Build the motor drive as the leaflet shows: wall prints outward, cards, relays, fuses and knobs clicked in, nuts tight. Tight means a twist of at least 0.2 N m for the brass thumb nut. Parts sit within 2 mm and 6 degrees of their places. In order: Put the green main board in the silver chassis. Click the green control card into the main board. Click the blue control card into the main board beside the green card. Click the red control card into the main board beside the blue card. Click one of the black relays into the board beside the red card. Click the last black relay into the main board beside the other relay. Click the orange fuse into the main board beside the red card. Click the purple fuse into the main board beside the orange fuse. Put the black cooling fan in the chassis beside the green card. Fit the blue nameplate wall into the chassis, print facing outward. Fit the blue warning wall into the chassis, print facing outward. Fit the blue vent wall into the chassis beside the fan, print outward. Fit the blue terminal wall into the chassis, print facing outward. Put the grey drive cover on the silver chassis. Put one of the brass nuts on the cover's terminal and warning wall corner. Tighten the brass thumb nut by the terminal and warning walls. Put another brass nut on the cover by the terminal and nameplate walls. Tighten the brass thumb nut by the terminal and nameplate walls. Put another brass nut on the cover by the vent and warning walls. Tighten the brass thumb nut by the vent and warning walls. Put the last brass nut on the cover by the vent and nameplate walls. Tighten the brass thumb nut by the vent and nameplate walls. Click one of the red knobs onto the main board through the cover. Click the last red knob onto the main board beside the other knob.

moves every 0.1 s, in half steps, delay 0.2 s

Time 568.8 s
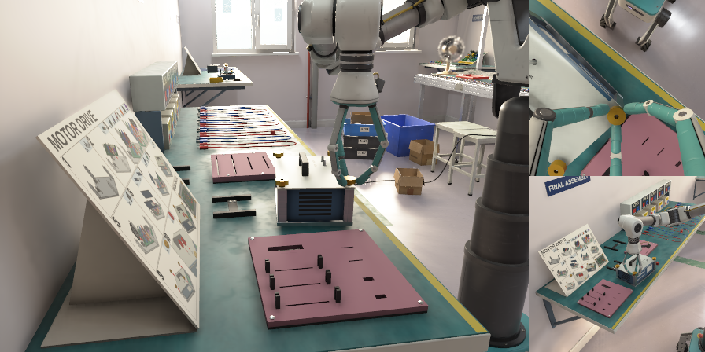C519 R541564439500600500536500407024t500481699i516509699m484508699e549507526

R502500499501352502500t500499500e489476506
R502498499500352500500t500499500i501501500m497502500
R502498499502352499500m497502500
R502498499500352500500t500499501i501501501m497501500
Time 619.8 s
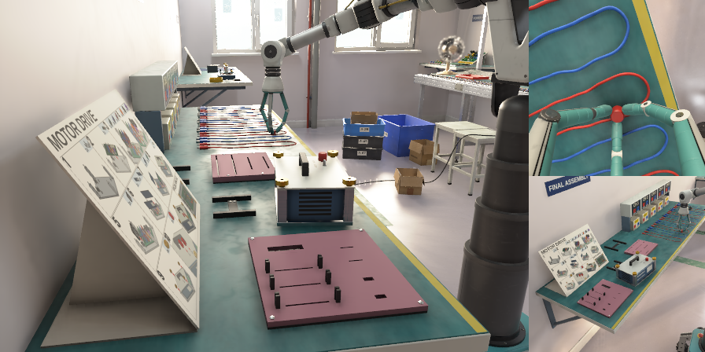C519 R509584642500600500573500432016t500486699i513507699m488507699e592478627

Rt500518493i476484489
Rm525485488
hold
hold
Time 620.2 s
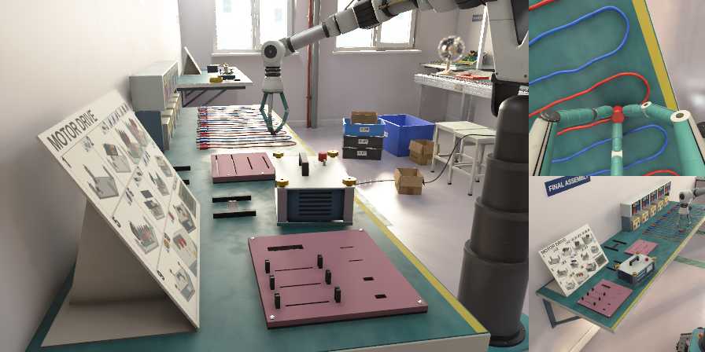C519 R509584642500600500573500432014t500488698i512508698m488507699e592478627

R503478497
R504462494502496499500
R506448481502486499500
R508448463500474500500
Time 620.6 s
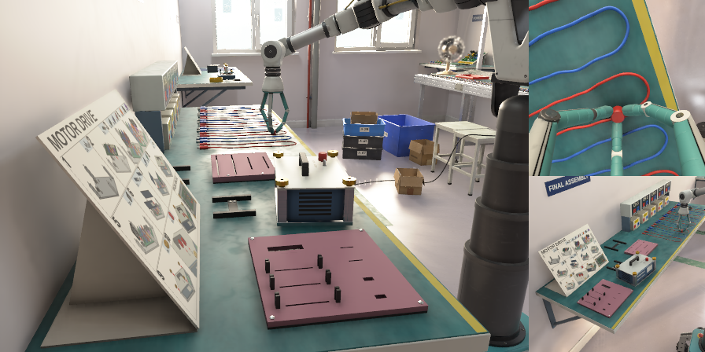C519 R509583642500600500573500432014t500488698i512508698m488507698e592478627

R509458448500462500500
R510466439500456500500
R510476430500450500500
R512480423500444500500
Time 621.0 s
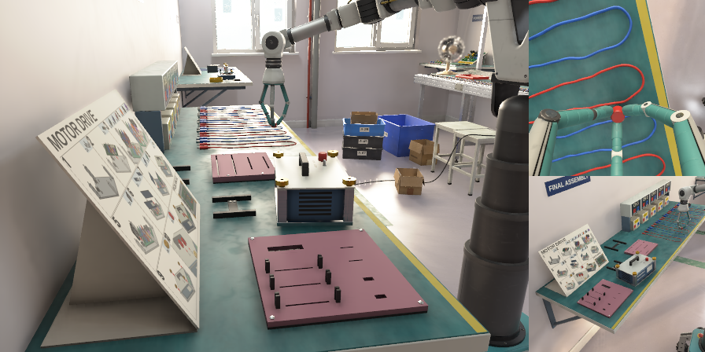C519 R509575637500600500581500441014t500488698i512508698m488507698e595474629

R515482407499430498500i475483488m525486488
R516480388499416498500
R519476367497400499500
R522474351498390501500
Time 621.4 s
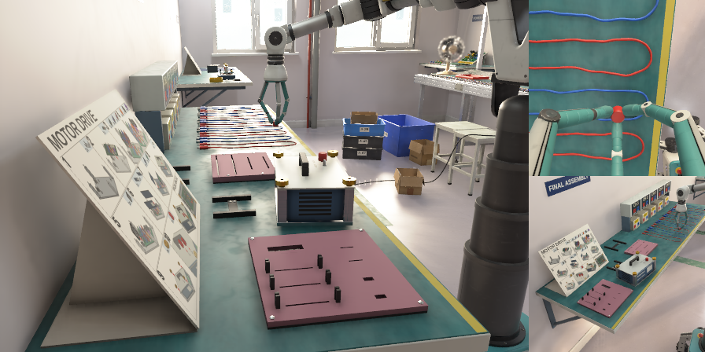C519 R511572624500600501596500472014t500488698i512508698m488507698e597472630

R524472344500382500500
R522472340500380500500
R522472340499380498500
R522472340499380498500
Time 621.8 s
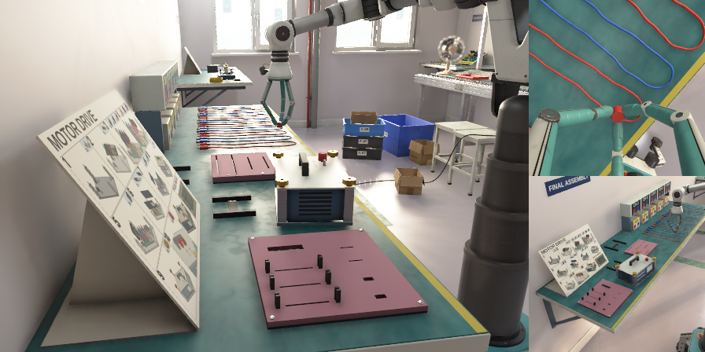C519 R514568600500600500594500534014t500488698i512507698m489507698e596472629

R525472342499380498500e445526467
R525472342500380500500
R523472342500380500500
R522474340497380499500
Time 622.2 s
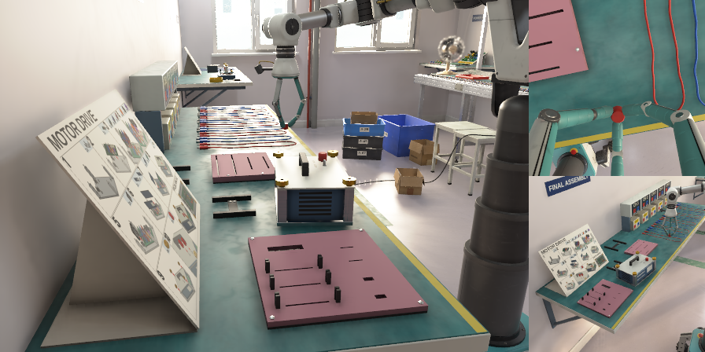C519 R518564573500600500547499588014t500488698i512507698m489507698e588477625

R522474340499378498500
R522474340499378498500
R525472342500380500500
R525472342498380501500e421518408
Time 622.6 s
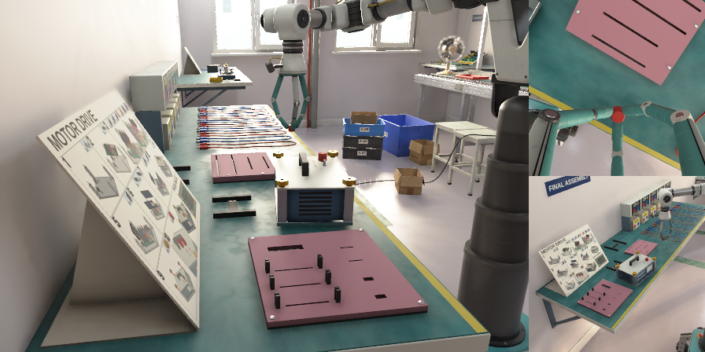C519 R521560545500600500477500597014t500488698i512507698m489507698e575482615

R523472342498380501500
R524474344500380500500
R523476353500388500500
R521476366500398500500
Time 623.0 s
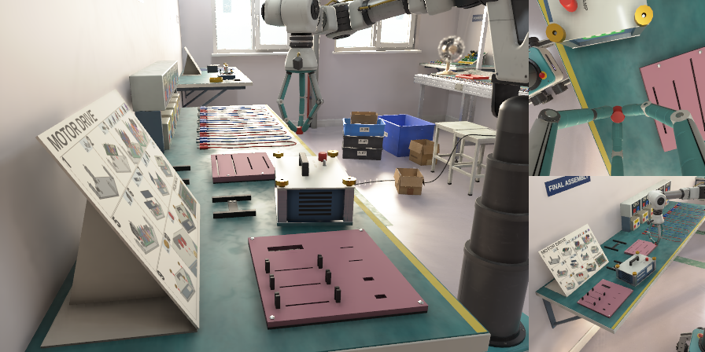C519 R525555518500600500418500557014t500488698i512507698m489507698e560487598

R517480389498414501500
R515484407498428501500
R513490420498438501500
R513496425500442500500
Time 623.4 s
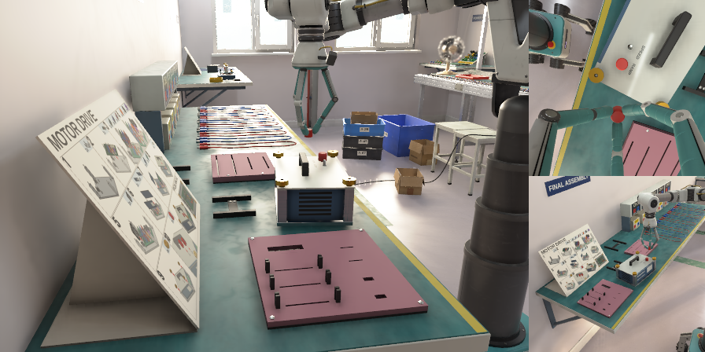C519 R528552494500600501400500498014t500488698i513507698m489507698e549487579

R512508428500446500500
R511520432500450500500
R510530452500464500500
R507534472498480501500
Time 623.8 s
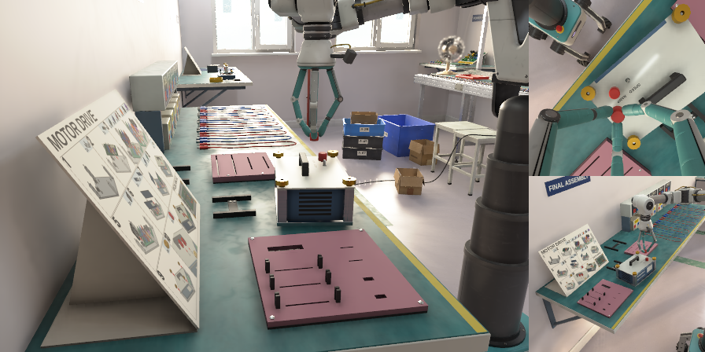C519 R529551481500600500407501462014t500488698i513507698m489507698e545487567

R503526490498492501500i474484488m524485489
hold
R502502499
hold
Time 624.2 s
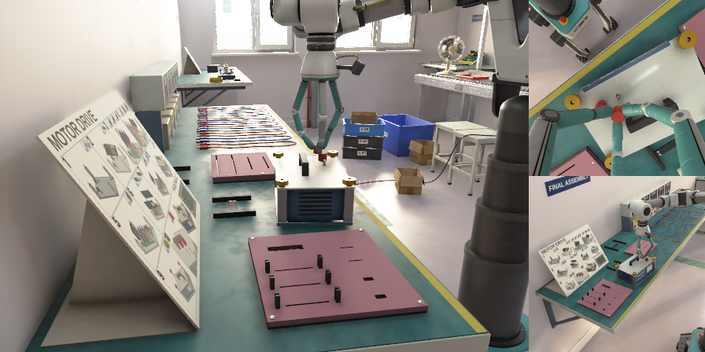C519 R530557474501600500415501447014t500488698i512507698m489507698e544490562

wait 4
R502498499
hold
R502498499502500499500
hold
R504498499
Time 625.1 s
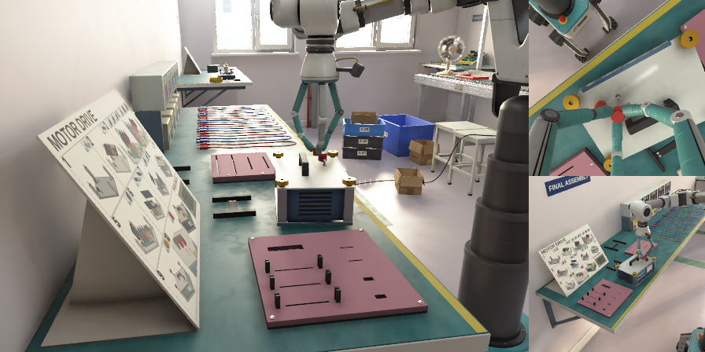C519 R530558474500600500415500447014t500488698i512507698m489507698e544490562

hold
R511498494
R521496488501500502500
R526498484
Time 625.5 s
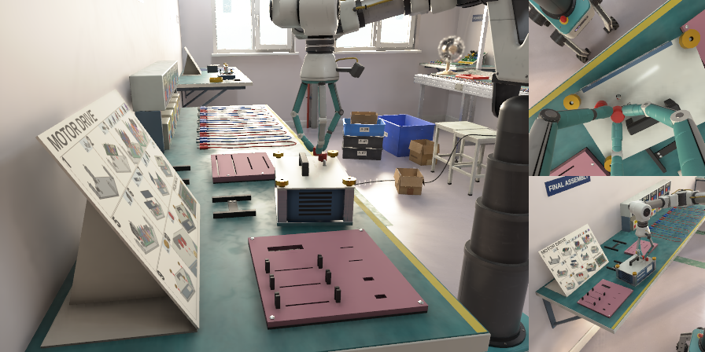C519 R530558475501600500415501447014t500488698i512507698m489507698e544490562

R524502485
R516506490
R509510495
R504512499
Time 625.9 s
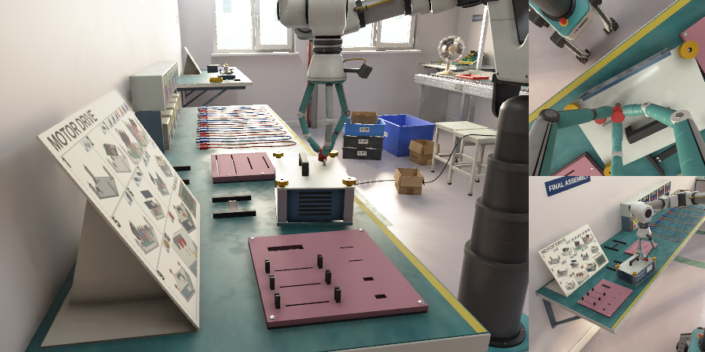C519 R534558472500600501415501447014t500488698i512507698m489507698e544490560

R502512499
R502512499
R502512499
R504510499
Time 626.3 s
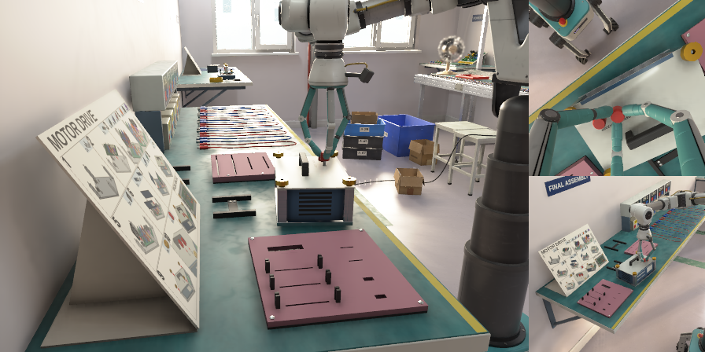C519 R534560472500600501415500447014t500488698i512507698m489507698e544491560

hold
hold
Rt501517494i475483488
hold
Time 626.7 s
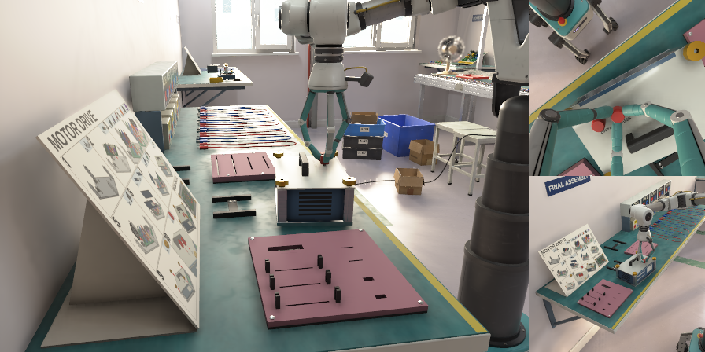C519 R534562472500600501415500447014t500488698i512507698m489507698e545492560

hold
Rt500509497i487491495m513493495
Rt500501500i499500500m500500501
Rt500499500i501501500m499500500
Rt500499500i501501500m499500500
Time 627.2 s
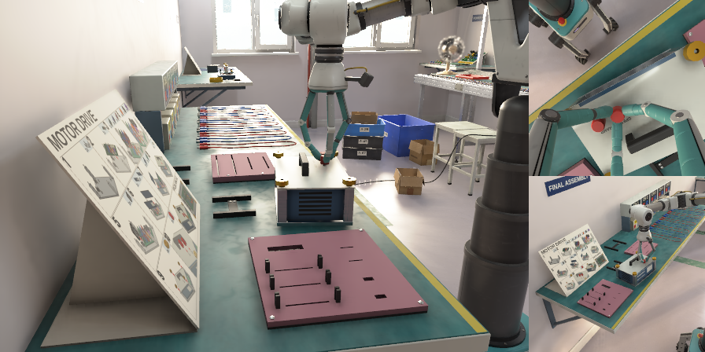C519 R534562472500600501415500447014t500488698i513507698m489507698e545492560

Rt500498499i501501499m499501499
Rt500498500i502501500m498501500
Rt500497500i502501500
Rm498501500
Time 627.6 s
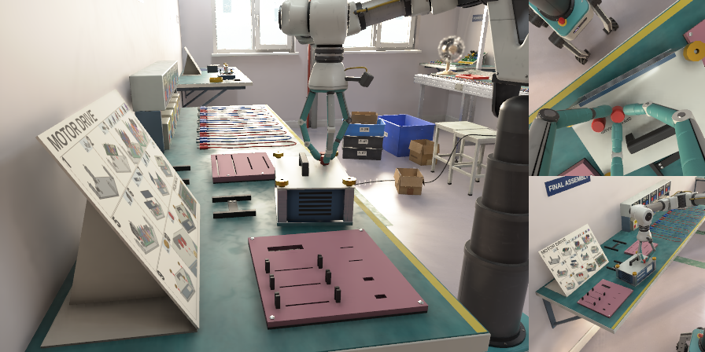C519 R534562472500600501415501447019t500485698i514509699m486508699e545492560

Rt500497500i502501500m498501500
Rt500497501i502501501m498501501
Rm498501501
R502496499
R502488499t500499500m499500500
R502482499
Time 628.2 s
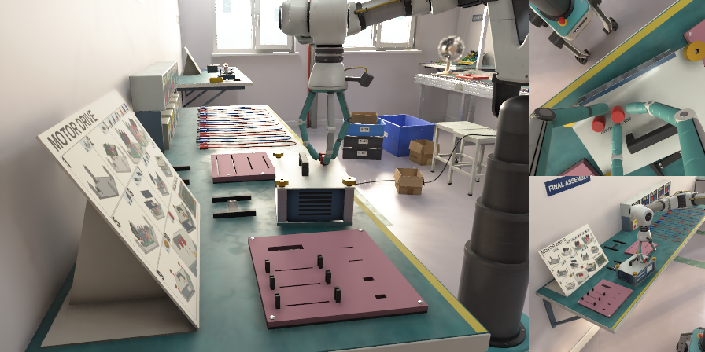C519 R534562472500600501415501447028t500480699i518511700m483510700e545492560

R504478499
R504478499
hold
R502490499
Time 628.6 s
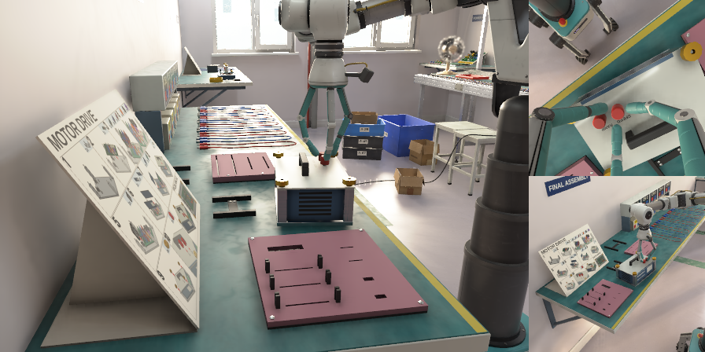C519 R534559472500600501415500447029t500479699i518511700m482510700e544491560

hold
hold
hold
R501498497t500502500i498498500m503498500
Rt500504500i496497500m505497500
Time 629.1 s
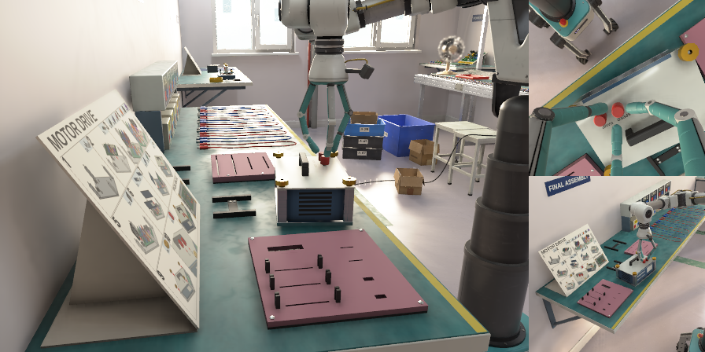C519 R534558472500600501415501447029t500479699i518511700m482510700e544490560

R501500497t500504500i496497500
R501500497498500501500t500504500i495497500m505497500
R501500497t500504500i495497500m505497500
Rt500504500i495497500m505497500
Rt500504500i495497500m504498500
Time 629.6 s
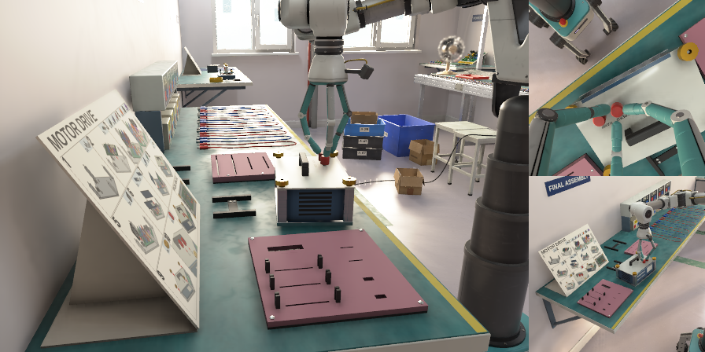C519 R534558472500600500415500447019t500483699i514508700m487507700e544490560

R501500497t500504500
R501502497t500504500
R504508499t500506498i492495497m509495497
R504510499t500501500i500501500m501500500
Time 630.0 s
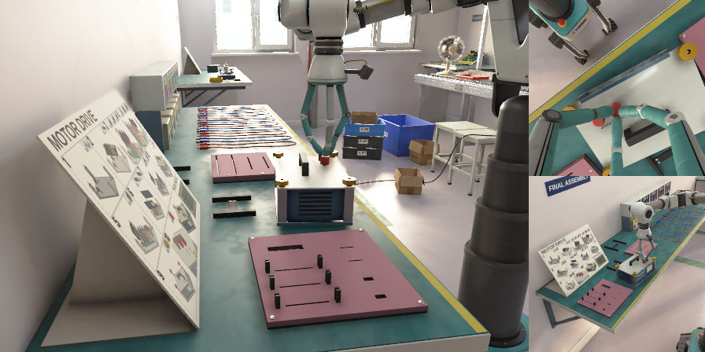C519 R534558472500600500415500447006t500489699i508504700m492504700e544491560

R504514499i501501500m499501500
R504518499t500499501i502502501m497502501
R502522499
R502526499i501501501m499501501
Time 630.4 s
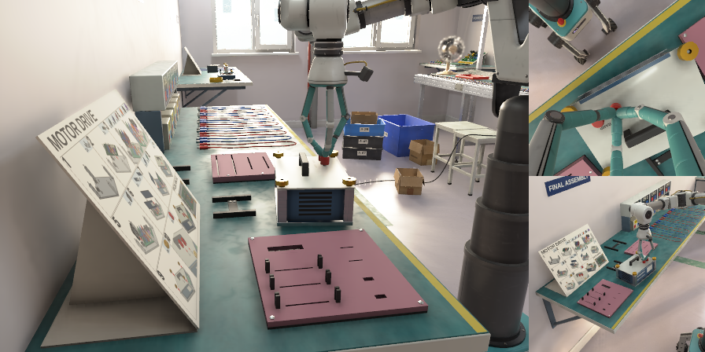C519 R534559472500600500415500447001t500492699i505503699m495503699e544491560

R501528497t500503499i495497498m505497498
Rt500507498i490494496m510494496
Rt500511496i484491493m516491493
R502520499t500517494i478487490m522487490
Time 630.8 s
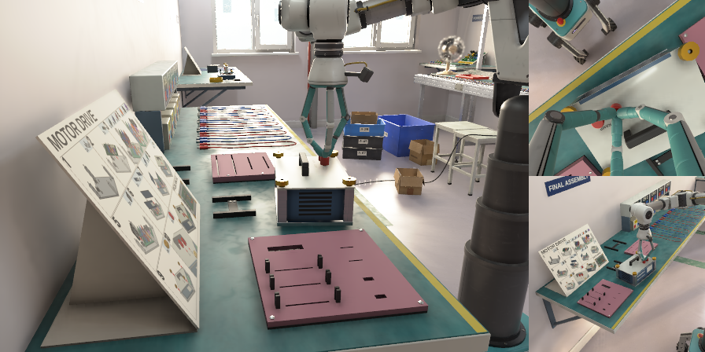C519 R534560472500600499415499447001t500493698i505503698m495503698e544491560

R502510499t500521491i473485486m527485486
R502500499t500521491i472484485m528484485
R502492499i473485486m527485486
R504490500t500519492i474486486
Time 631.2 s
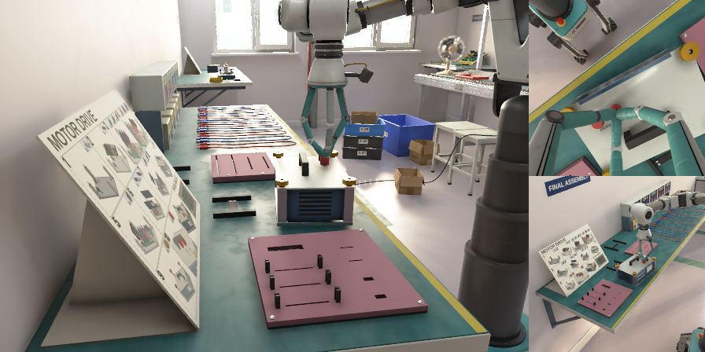C519 R534560472500600500415500447000t500494697i504502697m496501697e544491559

Ri475486487m526486487
Rt500518493i476487488m525487488
Rt500517493i477487488m523487488
Rt500516494i478488489m522488489
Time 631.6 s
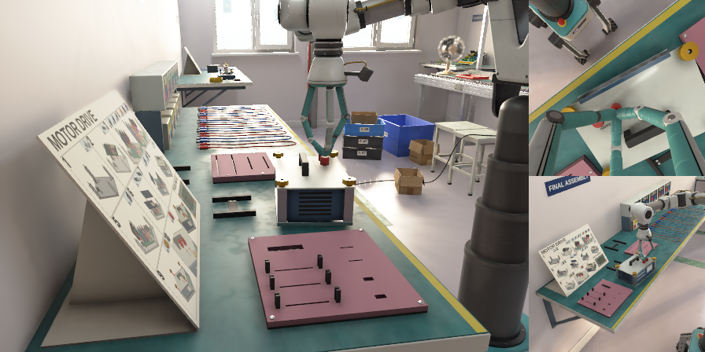C519 R534559472500600500415500447000t500495697i504501697m496501697e544491560

Rt500515495i479489490m521489490
R504492499t500513495i481489491m519489491
R504476499t500500498i494497496m506497496
R501452497t500480502i516509501m484509501
R497420492t500470502i528516502m472516502
R495398487t500473503i527516503m473516503
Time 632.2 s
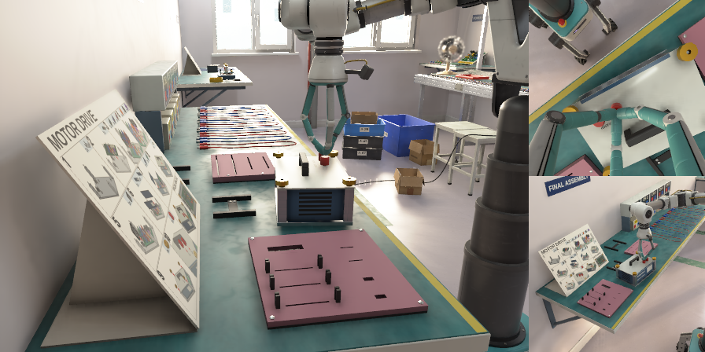C519 R534558472500600500415500447000t500494697i504502698m496502698e544490560

R492388484
R491394482i505503500m495503500e486436480
R494414483i500501500m500501500e488434485
R495440487
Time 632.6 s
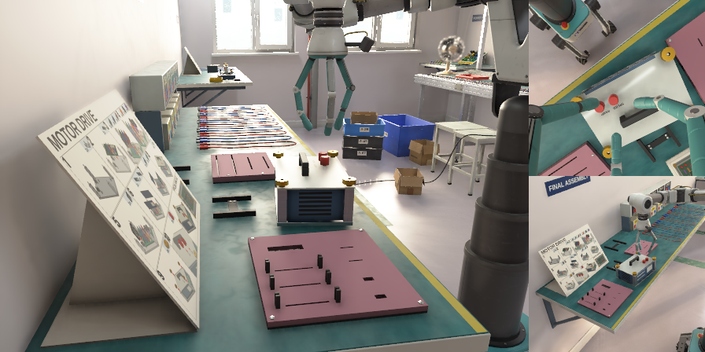C519 R533543470500600500415500447059t500464700i531517700m469517700e542483558

R499466492
hold
hold
hold
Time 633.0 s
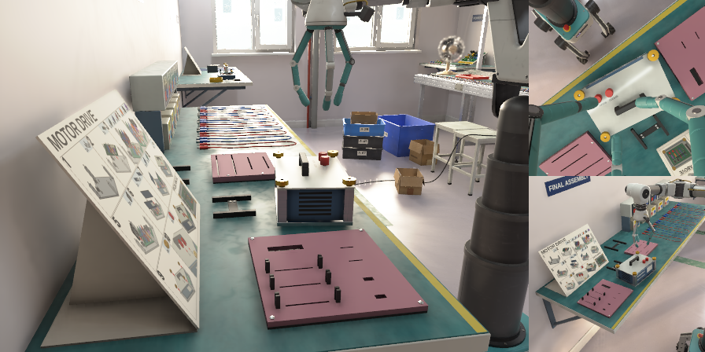C519 R531531468500600500415500447060t500463700i531518700m468518700e540474555

hold
hold
hold
hold
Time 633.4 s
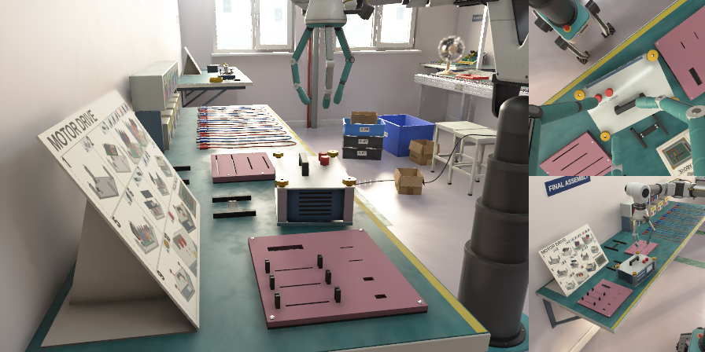C519 R531530468500600500415500447060t500463700i531518700m469518700e540474555

hold
hold
hold
hold
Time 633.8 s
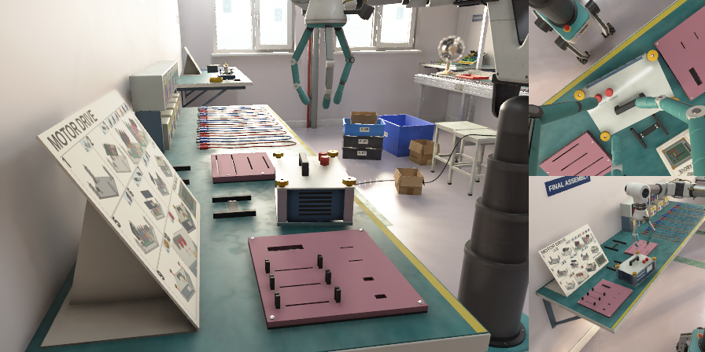C519 R531530468500600500415500447060t500463700i531518700m469518700e540474555

done
